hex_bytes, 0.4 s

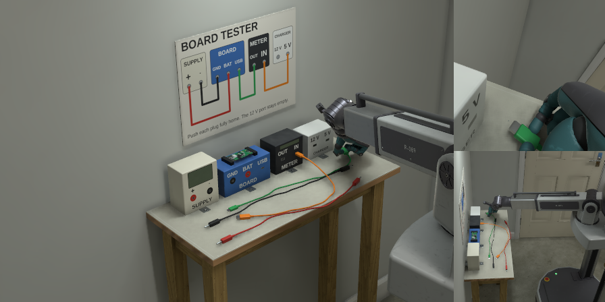R 313 1028 1944, -24 94 24, 84 8 53, 0, tips 18 34 104, 19 61 104, 7 33 71, -8 29 65, -17 31 57. Base. Camera 1041, -2 46 89, 100 4 0

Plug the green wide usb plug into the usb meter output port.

8707D88598A78585C1FFB7FA80D8008017ED7FC8018017EF800800800800800800800800800
